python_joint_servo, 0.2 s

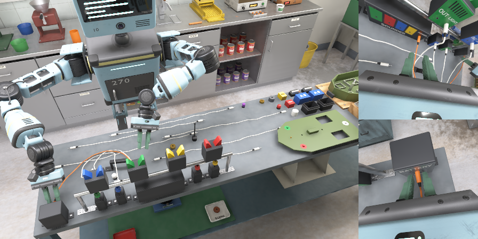R joints 123 58 -117 89 -113 40 -135, 653 -406 54, 61 0 -79, 1 -100 1, 21. L joints 133 19 -111 108 -123 55 -66, 559 -18 148, 62 -29 -73, 0 -93 38, 21. Torso joints 427. Base. Camera 1262 -45 952, -70 19 -69, 29 96 -3
right.servo_j([2.152, 1.015, -2.040, 1.559, -1.968, 0.700, -2.353])
right.gripper.move(0.021)
left.servo_j([2.318, 0.323, -1.935, 1.883, -2.149, 0.960, -1.156])
left.gripper.move(0.021)
torso.move(0.427)
base.move(0.000, 0.000, 0.000)

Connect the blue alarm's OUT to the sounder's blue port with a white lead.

right.servo_j([2.152, 1.021, -2.040, 1.568, -1.980, 0.699, -2.343])
left.servo_j([2.317, 0.323, -1.935, 1.881, -2.148, 0.960, -1.157])
